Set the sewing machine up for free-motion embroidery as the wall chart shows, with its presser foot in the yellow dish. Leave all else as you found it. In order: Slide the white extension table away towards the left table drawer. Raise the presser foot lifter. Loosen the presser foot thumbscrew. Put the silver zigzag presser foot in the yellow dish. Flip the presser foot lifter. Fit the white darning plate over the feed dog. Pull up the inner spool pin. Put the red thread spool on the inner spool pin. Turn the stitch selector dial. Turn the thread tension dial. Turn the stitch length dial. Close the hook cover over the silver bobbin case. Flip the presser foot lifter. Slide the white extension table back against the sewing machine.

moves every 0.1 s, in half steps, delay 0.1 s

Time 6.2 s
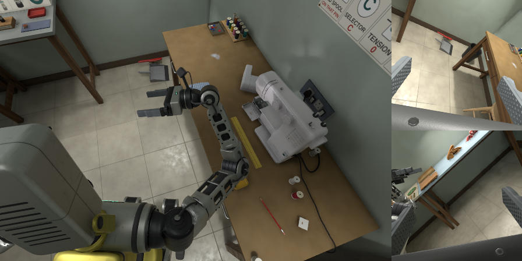C563 R456633340401515497504540591110e537677297 L342634290503539592592464512110e314677217

B552500500
B558500501
B563500501
B567500500
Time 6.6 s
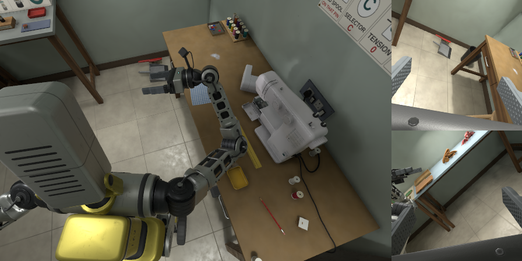C563 R457633363401515497504540591110e538677319 L343634313503539592592464513110e315677238

B569500500
B569500500
B568500500
B565500500
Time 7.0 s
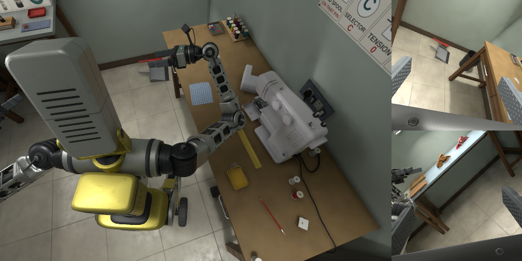C563 R458633392401515497504540591110e539677348 L344634342503539592592464513110e316677267

B561500500
B555500500
B548500500
B539500501
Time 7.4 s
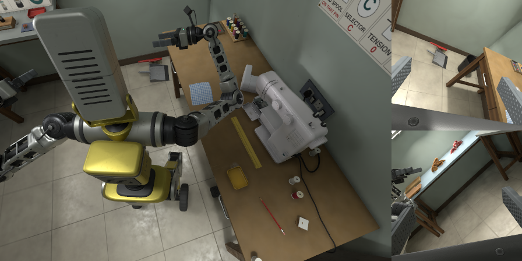C563 R459633418401515497504541591110e540677375 L345634368503539592592464513110e317677294

B530500501
B521500500
B511500499
B503500498
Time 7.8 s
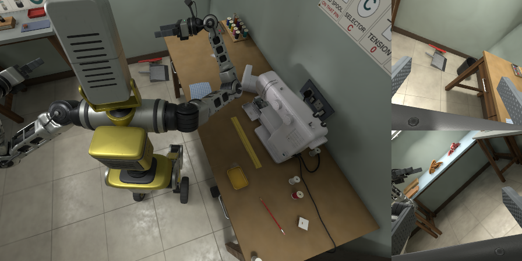C563 R459633430401515497503541591110e541677389 L346634380503539592592464513110e318677308

B499500493
B499500485
B500500476
R502500501 L501500503 B501500468
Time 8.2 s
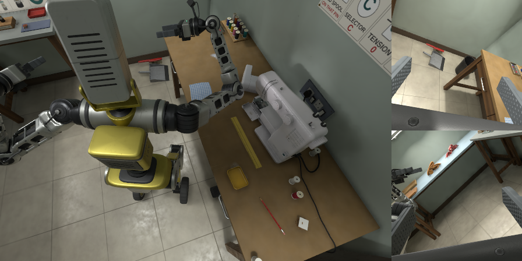C563 R463633429401515500506540591110e542677387 L347634382505539592593464510110e318677311

B501500461
B501500454
R501500498 B500500448
B500500442
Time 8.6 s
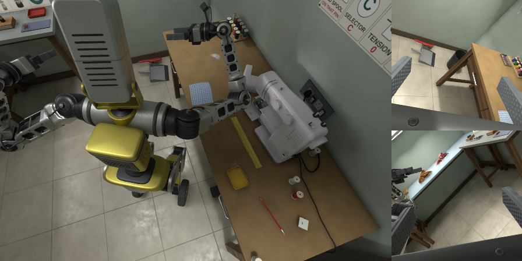C563 R475633425402515512517540590110e548677375 L355634393517539591593464498110e316676324

B500500436
R502500501 L502500501 B500500431
B500500427
B500500423
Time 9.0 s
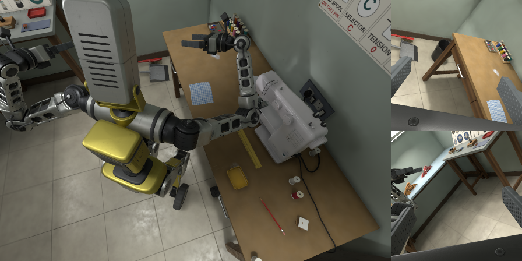C563 R493633415406515531535541585110e555677353 L369634408534539586591464480110e318676347

B500500420
B500500418
B500500416
B500500415
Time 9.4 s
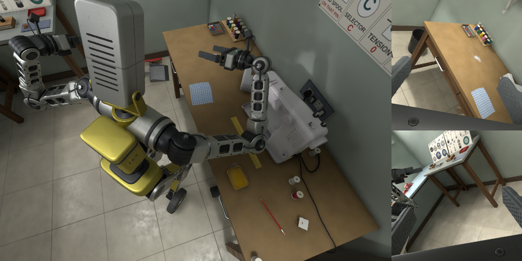C563 R512633399416515553554540574110e557677324 L390634421553539575584464459110e325676374

B500500415
B500500416
B500500418
B500500420
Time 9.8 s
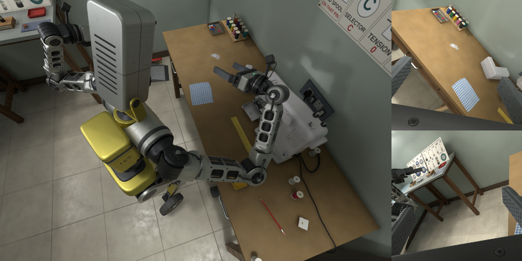C563 R528633377432515572571540558110e552677293 L415634429570539559571464439110e340676400

B500500423
B500500427
B500500431
B500500436
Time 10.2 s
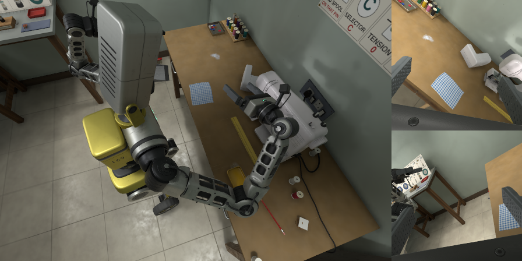C563 R536633355450515585582540541110e541677267 L438634431582539542556464425110e359676420

B500500441
B500500447
B500500454
R499500502 L497500501 B500500461
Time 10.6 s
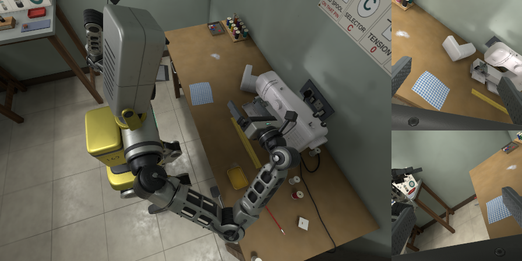C563 R539633338465515593588540526110e529677249 L456634429588539527542464417110e377676432

B500500468
B500500476
B500500484
R499500502 B500500492
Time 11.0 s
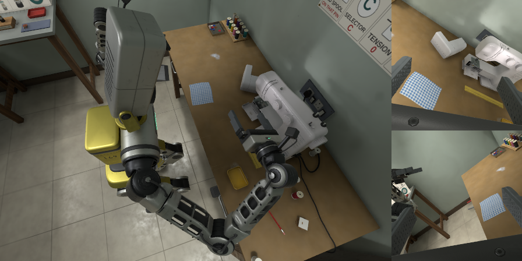C563 R540633329473515595590540518110e521677240 L464634427590539520534464413110e387676437

B505500498
B518500500
L502500501 B534500501
B546500500
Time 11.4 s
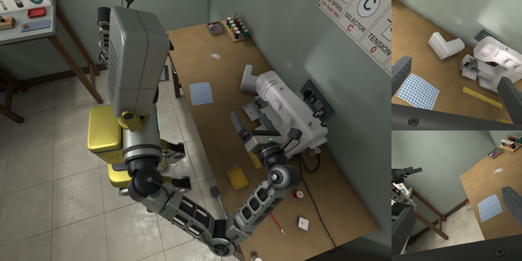C563 R544633329474515595590540518110e522677240 L469634428590539519534464413110e392676438

B552500500
B550500500
B540500501
L498500499 B524500500
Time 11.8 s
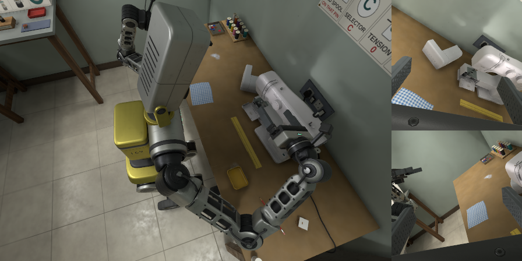C563 R565633333474515595590541518110e542677244 L490634432590539519534464413110e412676442

hold
hold
hold
hold
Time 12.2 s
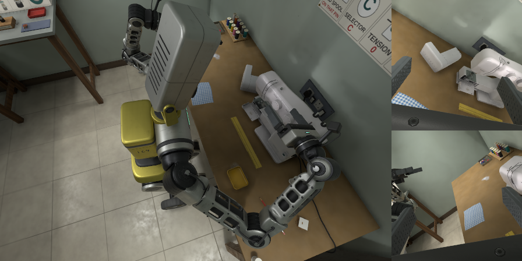C563 R568633334474515595590540518110e549677245 L493634433590539519534464413110e418676443

hold
hold
hold
L502498501
L504496505497500501500
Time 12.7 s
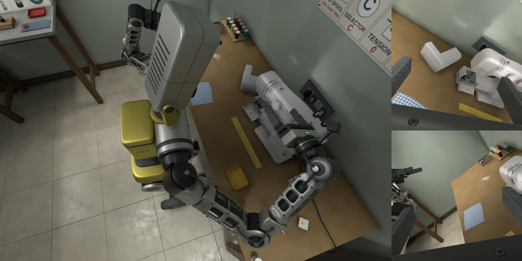C563 R569633334474515595590540518110e548677245 L494634433590539519534464413110e418676443

L511490513495500502500
L519484520494500503500e515474522
L528480527491498504500e525468533
L538478535487496507500e530458536
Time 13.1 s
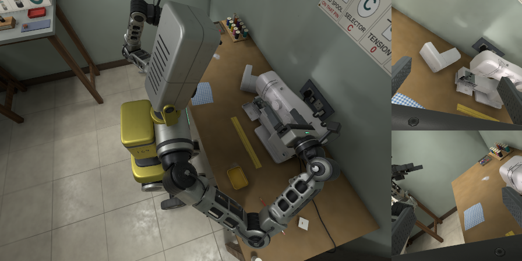C563 R569633334474515595590540518110e548677245 L497631436589541517534461415110e419673446

L550478542483496509500e540450539
L566482546481494510500e548452541
L579492552479492513500e558448540
L594502553478490518500e567448540
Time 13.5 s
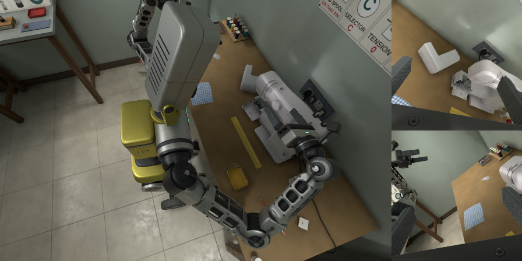C563 R569633334474515595590540518110e548677245 L509627445586549514540453422110e428663454

L607516554477486521500e584450538
L618534551477482524500
L625554548480480528500
L628576542482478531500
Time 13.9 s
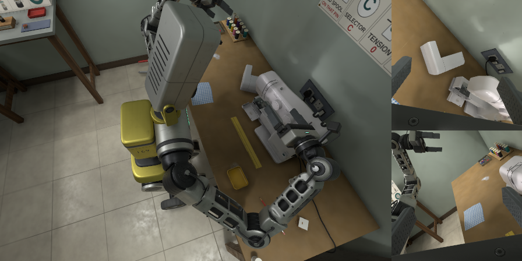C563 R569633334474515595590540518110e548676245 L532632456574566513556449435110e445653462

L627596535484476532500
L621614525488476533500
L608626515495476534500
L595634508499476534500
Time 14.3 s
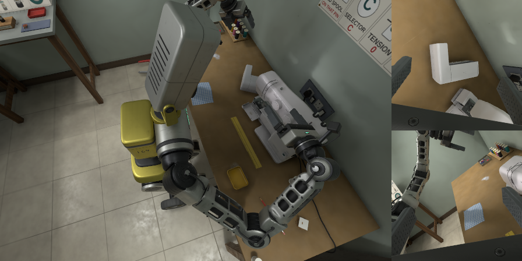C563 R569633334474515595590540518110e548677245 L558654463553583515577459451110e468650465

L578638500502476533500
L563636494506478531500
L548626488508482527500
L536614486510486524500e564542472
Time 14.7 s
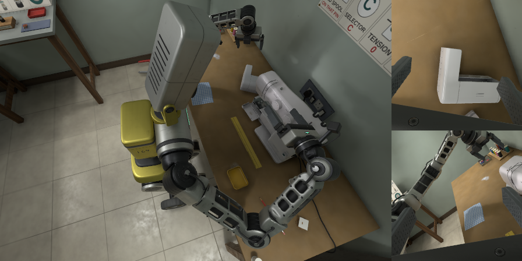C563 R569633334474515595590540518110e548676245 L574683463528593524592481465110e489655462

L525600484509488521500
L517582487509490517500
L511562488507494511500
L506542490505496507500
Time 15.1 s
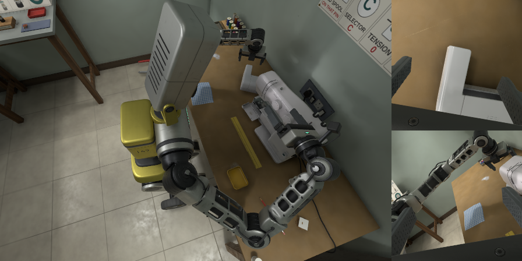C563 R569633334474515595590540518110e548676245 L579703460512594531596497472110e501662456

L503522495502498504500
hold
L500502500
hold
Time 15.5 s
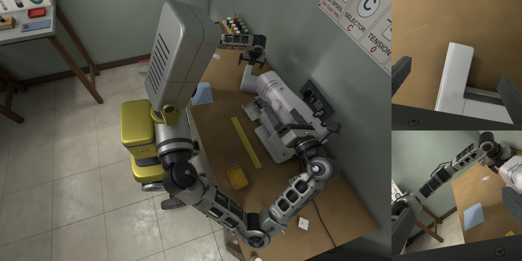C563 R569633334474515595590540518110e548676245 L579707459509594533596500473110e504664454

hold
L501510503500502500489
L502524505502502501469
L503540511502502501500
L507550513500504500495
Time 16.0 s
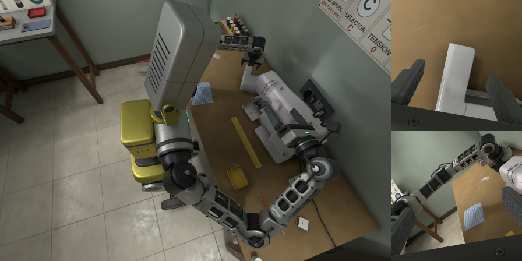C563 R569633334474515595590540518110e548676245 L580711460509594533596500473079e504665454

L504550509
L502544504
L502536501
L501526503
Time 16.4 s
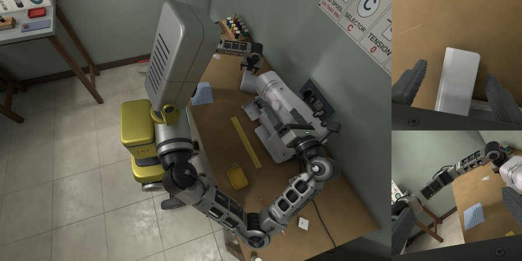C563 R569633334474515595590540518110e548676245 L581721461510594533596500471074e504669453

L499514502
hold
hold
L500500500500500500460
L500500500500500500460
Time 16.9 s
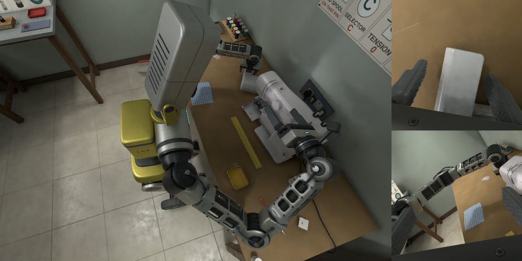C563 R569633334474515595590540518110e548676245 L581723461510594533596500471074e504670453

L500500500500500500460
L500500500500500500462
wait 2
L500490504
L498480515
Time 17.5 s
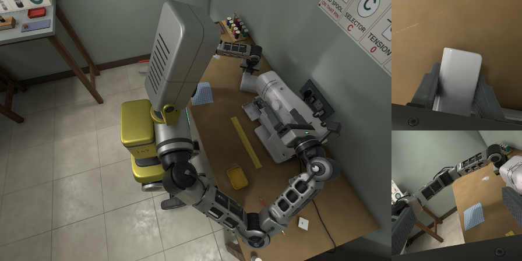C563 R569633334474515595590540518110e548676245 L581723462510594533596500471038e504670453

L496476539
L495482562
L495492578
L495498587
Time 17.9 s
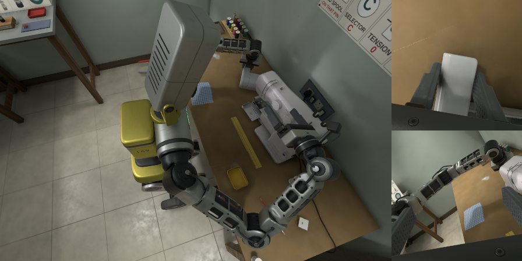C563 R569633334474515595590540518110e548676245 L580719469510594533596500471040e502668454

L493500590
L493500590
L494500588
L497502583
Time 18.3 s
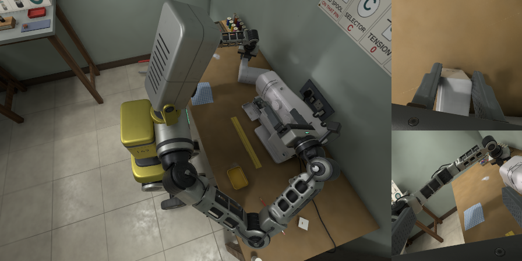C563 R569633334474515595590540518110e548676245 L578719488509594533596500471038e503667454

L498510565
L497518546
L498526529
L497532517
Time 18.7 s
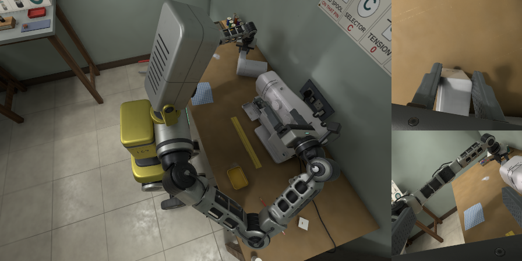C563 R568633333474515595590540518110e548676245 L578719502510594533596500471038e508666451

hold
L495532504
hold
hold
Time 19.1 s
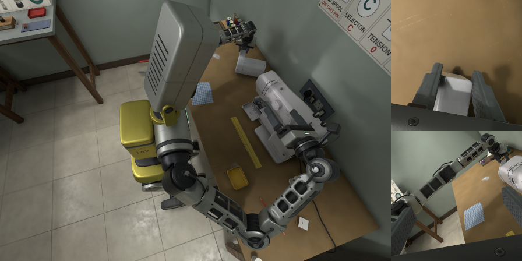C563 R568633333474515595590540518110e548676245 L578719504511594534596499471037e510665450

L496532502498500503537
hold
hold
hold
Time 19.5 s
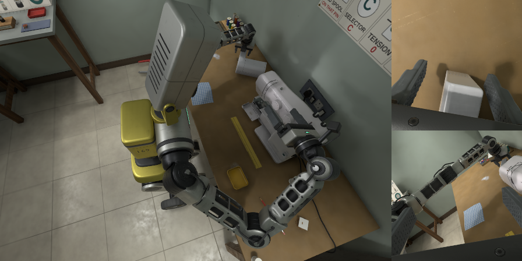C563 R569633334474515595590541518110e548676245 L577724504509594533596501471074e511667449

L501490498
L502480501
L500460500
L499442497
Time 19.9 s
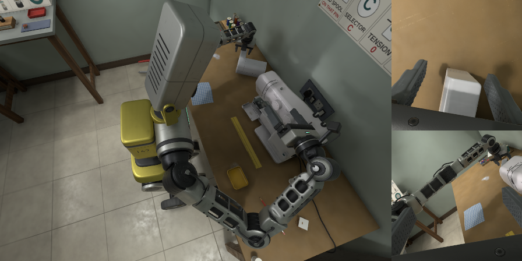C563 R569633334474515595590540518110e548676245 L578720504509594533596501471074e510666449

L498430495
L499424493
L497434494
L498454495
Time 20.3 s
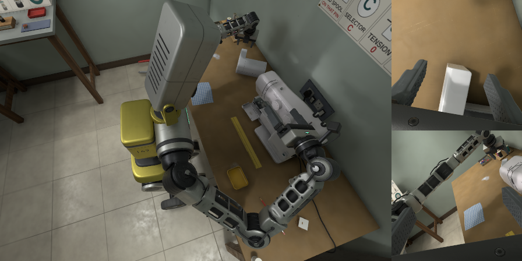C563 R569633334474515595590540518110e548676245 L577705503510594533596500471074e508661452

L499476497500500500500
L501490498
hold
hold
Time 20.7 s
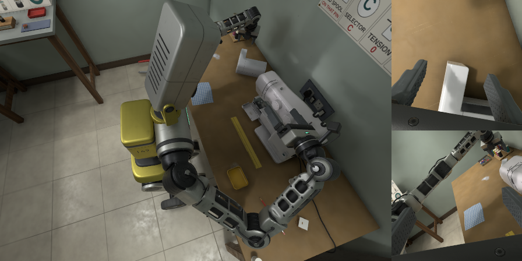C563 R569633334474515595590540518110e548676245 L577701502510594533596500471074e508658452

hold
hold
hold
L498502499
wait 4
L502500501501500498500
L508500502503498495500
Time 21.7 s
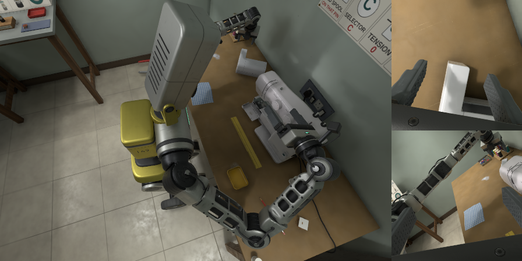C563 R569633334474515595590540518110e548676245 L577701502510594533596500471074e507658453

L517498503503494490500
L526496503506492485500
L534494505508490477500
L540490507510488471500
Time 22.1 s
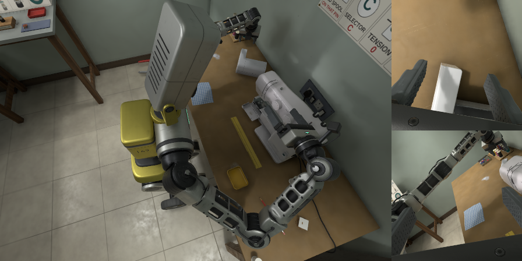C563 R569633334474515595590540518110e548676245 L580700503515592536596495474074e507659453

L548486504511486465500
L555478501509484459500
L560470500507484451500
L564460493505486443500
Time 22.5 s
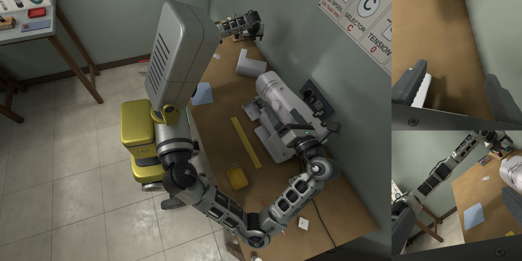C563 R569633334474515595590540518110e548676245 L590697504533583545595472483074e505661454

L566448485500488438500
L567434478497490432500e483526506
L565418470494494425500e478530506
L557404464494502421500
